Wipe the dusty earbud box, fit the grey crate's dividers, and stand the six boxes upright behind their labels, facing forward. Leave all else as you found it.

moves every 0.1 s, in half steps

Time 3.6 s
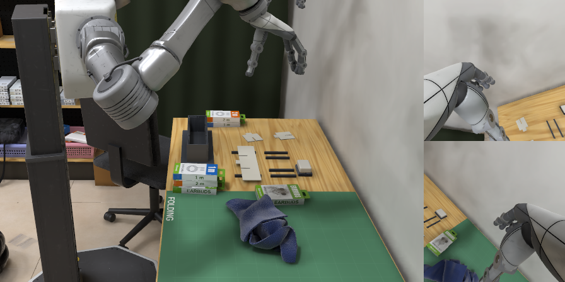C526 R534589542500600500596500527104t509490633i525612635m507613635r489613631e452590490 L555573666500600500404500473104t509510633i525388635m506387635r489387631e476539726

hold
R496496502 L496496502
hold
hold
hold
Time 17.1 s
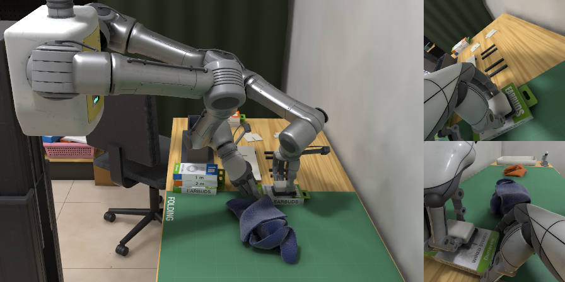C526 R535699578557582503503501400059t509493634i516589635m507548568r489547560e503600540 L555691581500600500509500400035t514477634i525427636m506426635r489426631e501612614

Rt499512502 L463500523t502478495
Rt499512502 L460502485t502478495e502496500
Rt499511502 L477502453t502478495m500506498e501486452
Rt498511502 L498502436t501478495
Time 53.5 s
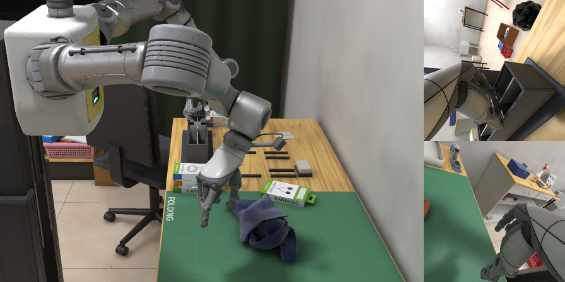C526 R503655484499600500430499428053t511504634i516599635m507547580r489544571e481558444 L486685678503579438600500505007t517465622i518431623m507452573r489455565e451583711

Lt500502500
Lt500504500i500498500m500501503r500501503
Li500499500m500501505r500501505
Lm500500505
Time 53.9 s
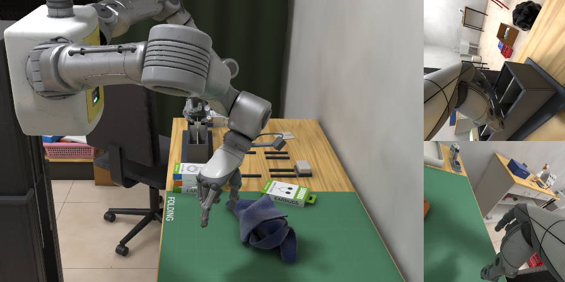C526 R503655484499600500430499428053t511504634i516599635m507547580r489544571e481558444 L486685678503579438600500505011t517469622i518429623m507453576r489456568e451583711

Lm500500504r500501503
hold
Lr500500501
Lm500500501
hold
L500496498t500502500i500498500
L506484498504504500500t499505500i499495500
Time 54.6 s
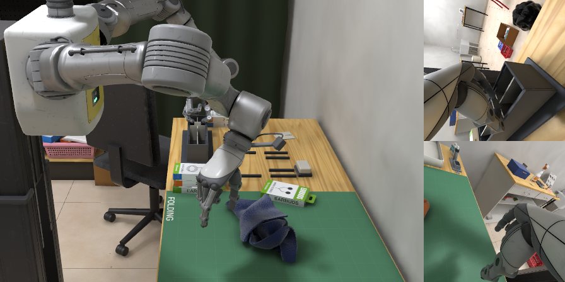C526 R503655484499600500430499428053t511504634i516599635m507547580r489544571e481558444 L486685678503579438600500505013t516470622i518429623m507453580r489456571e451582711

L518470501508512500500t499507500i499494500
L544464503516524498500t499505500i499495500
L570466504526536497500
L592480505536546495500
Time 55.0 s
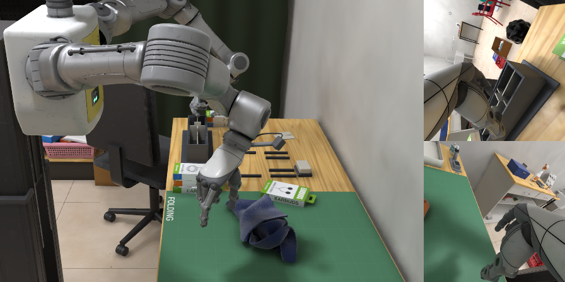C526 R503655485500600500430499428053t511504634i516599635m507547580r489544571e481558444 L495678680495585448599499489022t515476622i517422623m507453580r489456571e459579707

L606496507540554491500
L612510507542558485500
L608518507543558481500
L606520509541558477500e580500414
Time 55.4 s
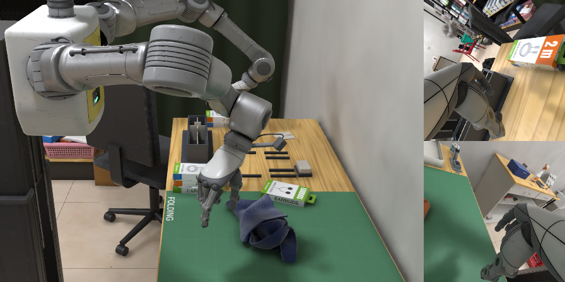C526 R503655484499600500430499428053t511504634i516599635m507547580r489544571e481557444 L518681683488597478586499450022t515476622i517422623m507453580r489456571e479579692

L608522509537560471500e568500420
L606524511533560467500e554504431
L604530513531558465500e538510445
L602540515527558463500e525530463
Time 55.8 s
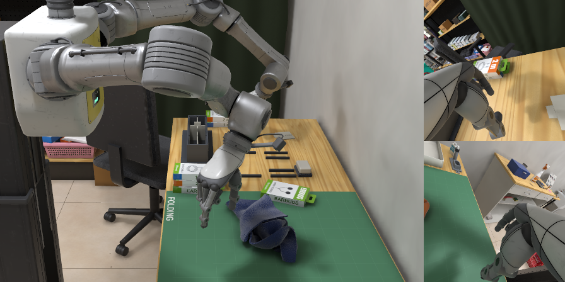C526 R503655484499600500430499428053t511504634i516599635m507547580r489544571e481558444 L542687687506600503557499418022t515476622i517422623m507453580r489456571e490580678

L596548515521556461500e521540473
L576548512515544466500e515540474
L554536507511532476500e513538478
L526522505506518486500e506524486
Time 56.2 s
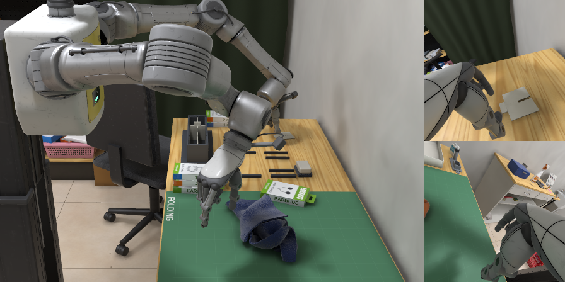C526 R503655484500600500430499428053t511504634i516599635m507547580r489544571e481557444 L560696690530595508527500404022t515476622i517422623m507453580r489456571e493587673

hold
L498500500500502496500
hold
hold
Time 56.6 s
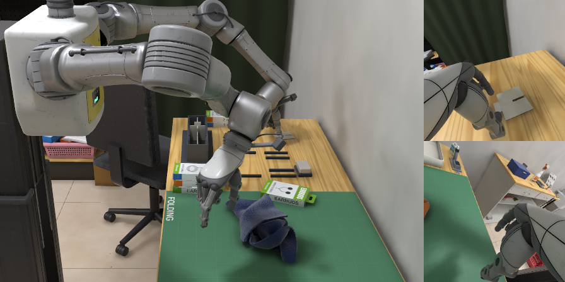C526 R503655484499600500430499428053t511504634i516599635m507547580r489544571e481557444 L561697690533594508524500403022t515476622i517422623m507453580r489456571e493587673

hold
L498498498
L498504500t501496500i501503500
L498516502t501494500i501505500
L496524502
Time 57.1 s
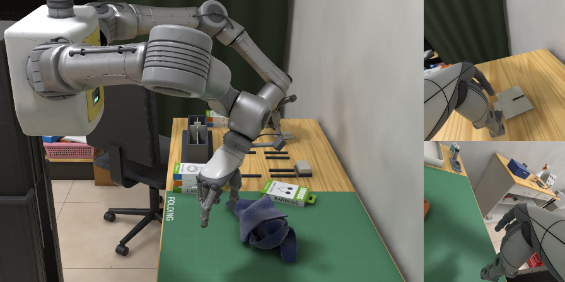C526 R503655484499600500430499428053t511504634i516599635m507547580r489544571e481557444 L561699690533594508524500403018t516473622i518425623m507453580r489456571e493589673

L498526500t501495500i500505500
L498520498t501495500i500505500
Lt501495500i500505500
Lt501495500i501504500
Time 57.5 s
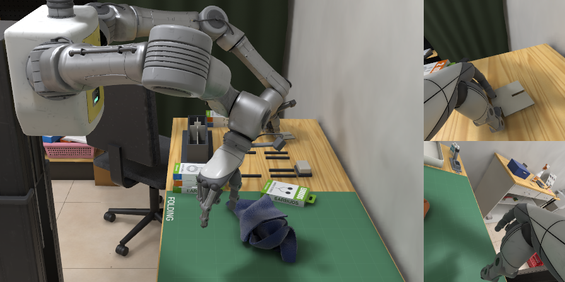C526 R503655484499600500430499428053t511504634i516599635m507547580r489544571e481557444 L561703690533594508524500403009t517467622i518431623m507453580r489456571e493592672

Lt501495500i501504500
Lt500499500i500501500
Lt500496499i500503499m500500498r500500499
L498502502t500495498i500504498m500500496r500500497
L500494502500500504500i501505498r500500497
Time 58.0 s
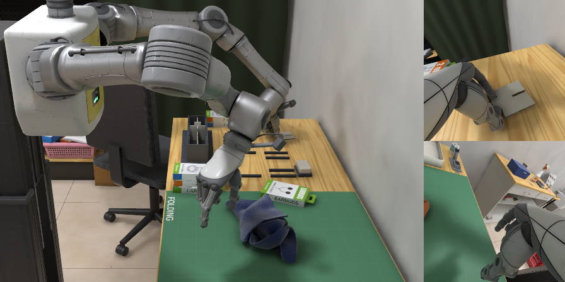C526 R503655484499600500430499428053t511504634i516599635m507547580r489544571e481558444 L561703690533594508524500403007t517466622i518432623m507453578r489456570e493593671

L502480502498500510500m500500497r500500497
L510462502496500518500i500504499m500500497r500500497
L518446506493500526500t500496499i500503499m500500497r500500497
L526440507493500530500r500499498
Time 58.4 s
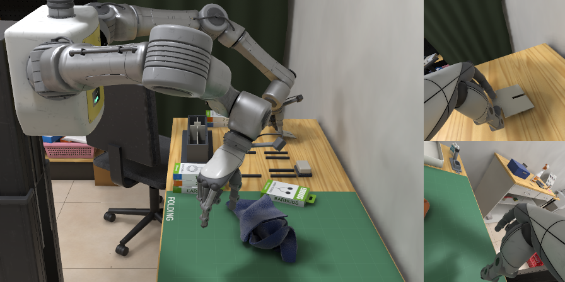C526 R503655484499600500430499428053t511504634i516599635m507547580r489544571e481557444 L563696691521598505524500403007t517465622i518432624m507453574r489456566e494591672

L532442509493500530500
L528444505493500526500t500497499
L516444500493498520500
L494442494496490516500
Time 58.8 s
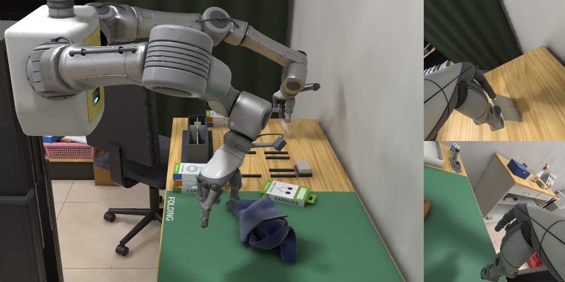C526 R503655484499600500430499428053t511504634i516599635m507547580r489544571e481557444 L568684692502600500525500403007t517465622i518432624m507453573r489455565e496593666

L466440485496482514500
L439446474496472514500
L421456466494464516500
L411466461491458518500t500496499
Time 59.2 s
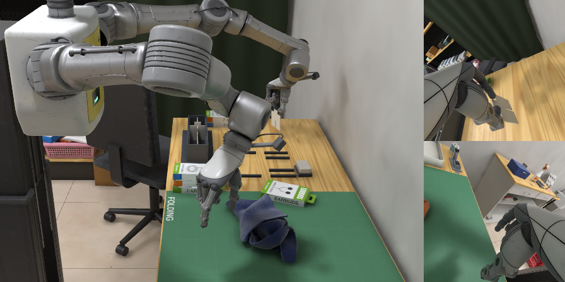C526 R503655484499600500430499428053t511504634i516599635m507547580r489544571e481557444 L557673687492600496543500410007t517465622i518432624m507453573r489455565e495584670

L405474461487456520500i501504499
L403476461485456520500i501505498m500499499r500500499
L403478461485454520500t501495499m500499498r500499499
L401478459484454518500m500499498r500499498
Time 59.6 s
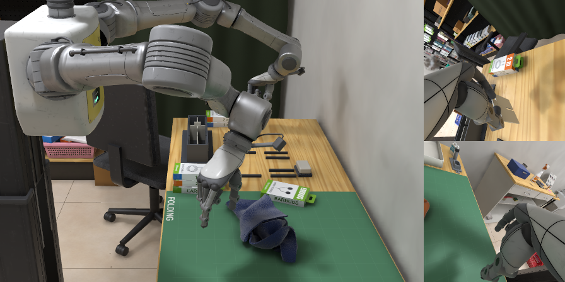C526 R503655484499600500430499428053t511504634i516599635m507547580r489544571e481557444 L537668678483597482570499429007t517465622i518432624m507452572r489455564e489579680

L399478459482454515500m500500498e461492553
L399478461480454515500e450488557
L399478463480454513500e444496560
L397482461478454511500e428500568
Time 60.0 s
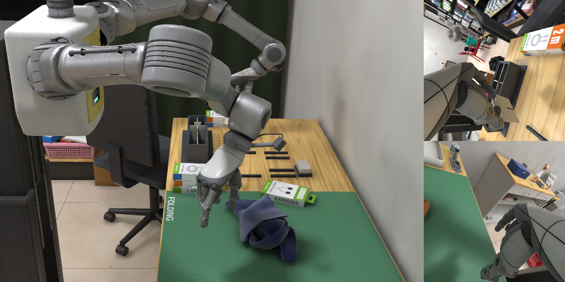C526 R503655484499600500430499428053t511504634i516599635m507547580r489544571e481557444 L517664668483592464590499455007t517465623i518432624m507452570r489454562e477575693

L397488461478454509500e422500566
L397498461476454509500e420502560
L397510459476456507500
L409518463480460505500
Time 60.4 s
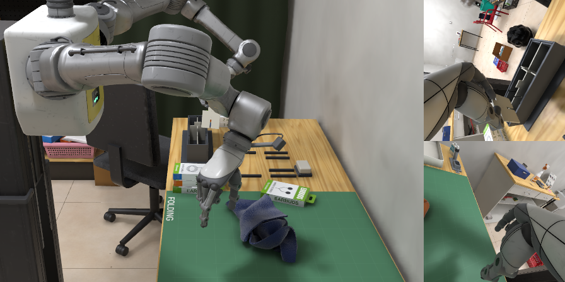C526 R503655484499600500430499428053t511504634i516599635m507547580r489544571e481558444 L496663659494584446599499487007t517465623i518432624m507452570r489454562e458575707

L429518472484468504500
L454514483488480502500
L478508491
hold
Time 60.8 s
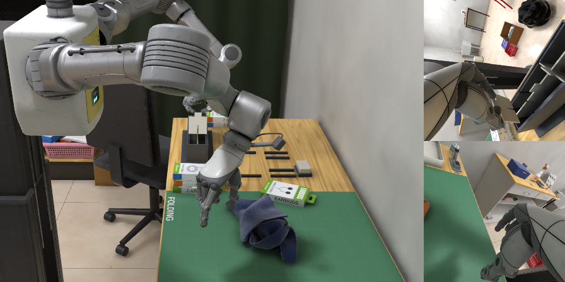C526 R503655484499600500430499428053t511504634i516599635m507547580r489544571e481558444 L487666655502579439600500502007t517465623i518432624m507452570r489454562e449576712

Lt500497499i500503499m500500501
Lm500500502r500501501
Lr500501502
Lm500500502
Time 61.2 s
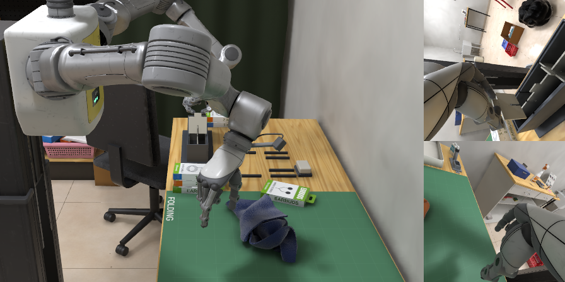C526 R503655484499600500430499428053t511504634i516599635m507547580r489544571e481558444 L487666655502579438600500503007t517465623i518432624m507452572r489455563e449576712

L496500500
L496500500
hold
hold
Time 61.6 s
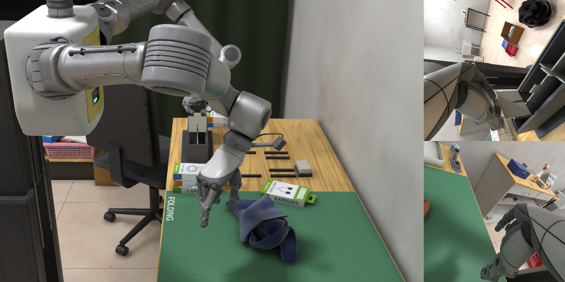C526 R503655484499600500430499428053t511504634i516599635m507547580r489544571e481558444 L486666655502579438600500503007t517465623i518432624m507452573r489455564e449576712

L498502500494496500500
L498506502486494502500
L498504502
L500502500496498500500
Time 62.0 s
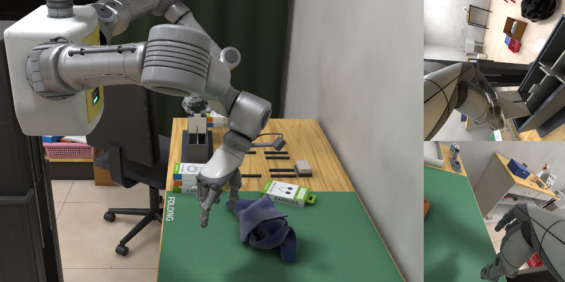C526 R503655484499600500430499428053t511504634i516599635m507547580r489544571e481558444 L486667655502575434600501505007t517465623i518432624m507452573r489455564e448578713

hold
hold
hold
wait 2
L498496498
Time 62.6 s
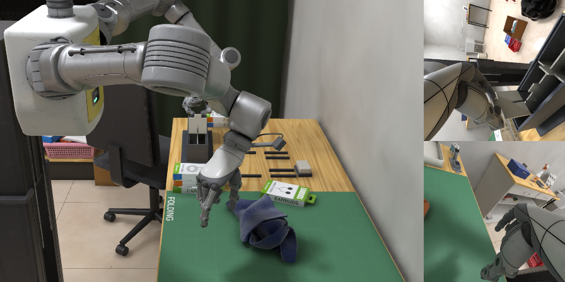C526 R503655484499600500430499428053t511504634i516599635m507547580r489544571e481558444 L487667655503574433600501506007t517465623i518432624m507452573r489455564e448578713

hold
hold
hold
L498506500498500500500
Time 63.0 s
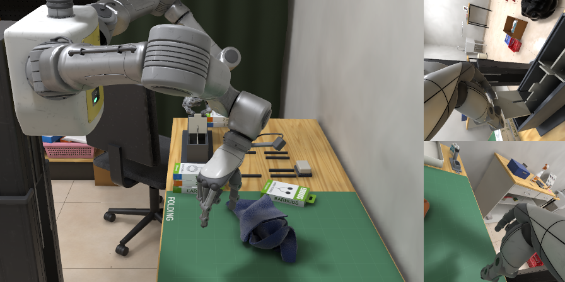C526 R503655484499600500430499428053t511504634i516599635m507547580r489544571e481558444 L487667655503574433600501506007t517465623i518432624m507452573r489455564e448578713

L498512500
L498516500498500500500
L498514500
L498508498
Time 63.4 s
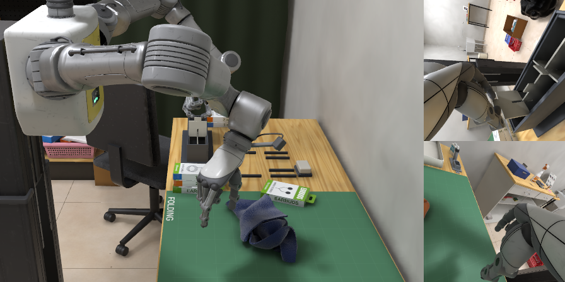C526 R503655484499600500430499428053t511504634i516599635m507547580r489544571e481558444 L487670655503573432600501506007t517465623i518432624m507452573r489455564e449580712

hold
hold
hold
L498508500
L498518500
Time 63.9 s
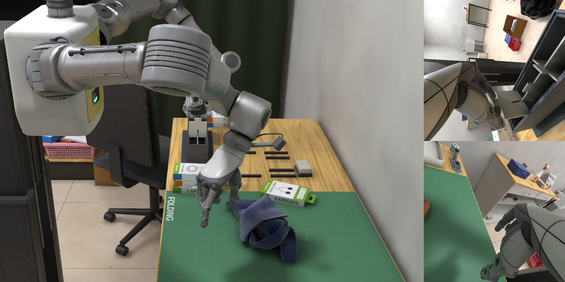C526 R503655484499600500430499428053t511504634i516599635m507547580r489544571e481558444 L487671655503573432600501506007t517465623i518432624m507452573r489455564e449581712

L496522500
L496520500
L498520498
L498518498
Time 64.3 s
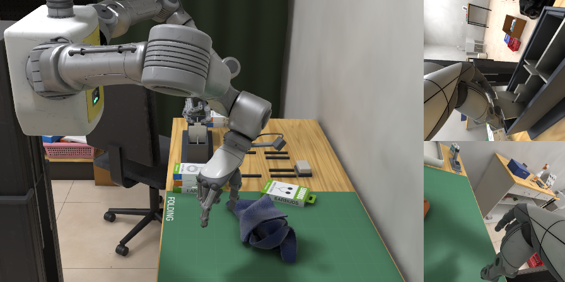C526 R503655484499600500430499428053t511504634i516599635m507547580r489544571e481558444 L487676655503573432600501506007t517465623i518432624m507452573r489455564e450584712

L498512498
hold
hold
hold
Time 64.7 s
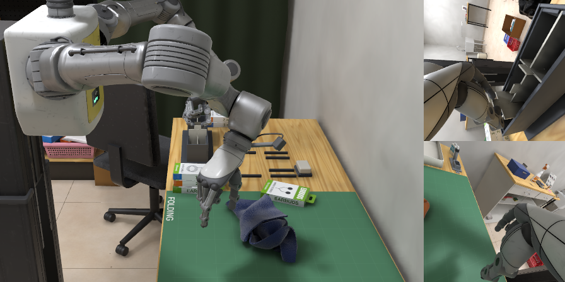C526 R503655484499600500430499428053t511504634i516599635m507547580r489544571e481558444 L487678655503573432600501506007t517465623i518432624m507452573r489455564e451585712

L498510500
L498522500
L498528498
L498526498e520514491
